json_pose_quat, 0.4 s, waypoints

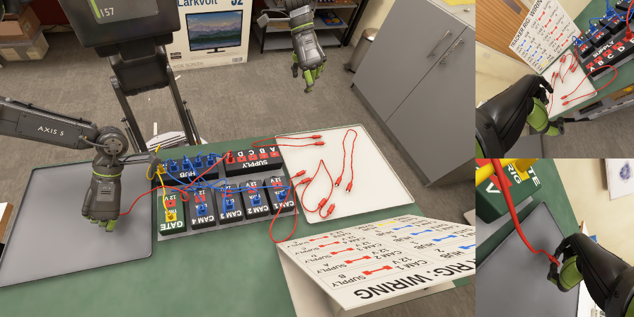R 482 -239 24, -12 -41 -90, 96 -27 -1, 2, tips 18 34 106, 19 58 108, 6 45 65, -10 43 58, -22 41 53. L 402 401 203, 3 17 -99, -99 16 0, 39, tips 15 -9 115, 15 -84 116, 6 -44 74, -10 -40 66, -22 -39 60. Base. Camera 812 -51 625, -48 29 -82, 46 89 5
{"right": {"position": [0.482, -0.239, 0.024], "rotation": [0.130, 0.776, 0.592, -0.176], "gripper": 0.002, "thumb": [0.018, 0.034, 0.106], "index": [0.019, 0.058, 0.108], "middle": [0.006, 0.045, 0.065], "ring": [-0.010, 0.043, 0.058], "little": [-0.022, 0.041, 0.053]}, "left": {"position": [0.402, 0.401, 0.203], "rotation": [0.065, -0.645, 0.760, 0.056], "gripper": 0.039, "thumb": [0.015, -0.009, 0.115], "index": [0.015, -0.084, 0.116], "middle": [0.006, -0.044, 0.074], "ring": [-0.010, -0.040, 0.066], "little": [-0.022, -0.039, 0.060]}, "base": [0.000, 0.000, 0.000]}

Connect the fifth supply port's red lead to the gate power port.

{"right": {"position": [0.483, -0.241, 0.024], "rotation": [0.153, 0.678, 0.703, -0.153], "gripper": 0.000, "thumb": [0.018, 0.038, 0.105], "index": [0.020, 0.053, 0.105], "middle": [0.006, 0.045, 0.064], "ring": [-0.011, 0.042, 0.057]}, "left": {"gripper": 0.040, "thumb": [0.014, -0.009, 0.115], "index": [0.015, -0.085, 0.116], "ring": [-0.010, -0.040, 0.065]}}
